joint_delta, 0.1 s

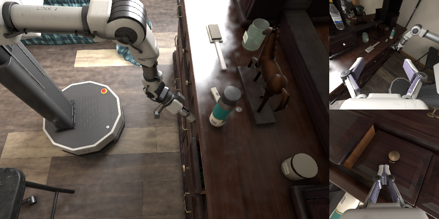R joints 93 11 89 27 49 -42, 640 -431 117, 64 -47 -60, 15 85 -50, 0. L joints 165 38 100 37 -56 87, 553 282 660, 34 -86 -38, -89 -43 17, 96. Torso joints 730. Camera 442 -759 915, 10 44 -89, 98 -22 1

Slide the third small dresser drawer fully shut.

R499500496500498499501 L500500500500500500500
